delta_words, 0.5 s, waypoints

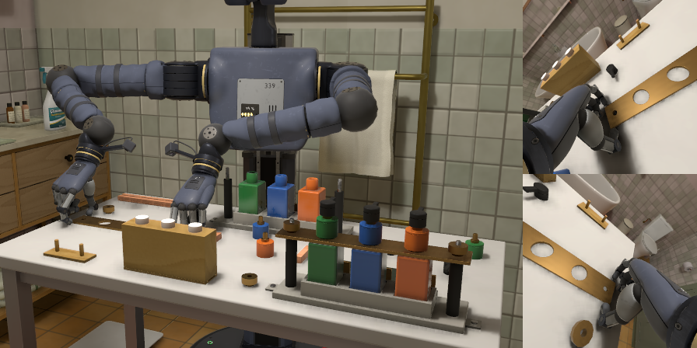R -418 427 1291, 0 100 -1, -40 -1 -92, 34, tips 15 13 110, 15 81 111, 6 43 74, -10 40 66, -21 39 59. L -157 427 1181, -1 100 0, 39 0 92, 34, tips 15 -14 110, 15 -81 111, 6 -44 74, -10 -41 66, -21 -39 60. Base. Camera 1277, 0 24 97, 100 0 0

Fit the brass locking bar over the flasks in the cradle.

R left 1 down 4 tipaway 0 close 10t502509496i502491496m500500499r500500499l500500501 L down 4 tipaway 0 close 9t501492496i501508496m500500499r500500499l500500499 B500500500
